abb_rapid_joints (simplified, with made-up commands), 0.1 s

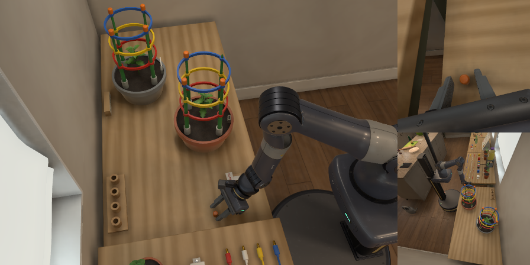R joints 16 75 99 148 33 5, 534 -69 27, 61 13 -78, 21 -98 0, 40. Torso joints 582. Base. Camera 667 379 1213, -9 -55 -83, -98 18 -1
MoveAbsJ [16.2,75.2,98.7,147.7,33.5,5.2], v10, fine, tool0;
g_MoveTo 39.7;
Set_torso [581.6];
Set_base [0.0,0.0,0.0];

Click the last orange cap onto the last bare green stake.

MoveAbsJ [15.7,76.8,96.9,148.1,33.3,5.3], v100, fine, tool0;
Set_base [0.0,-0.2,0.0];
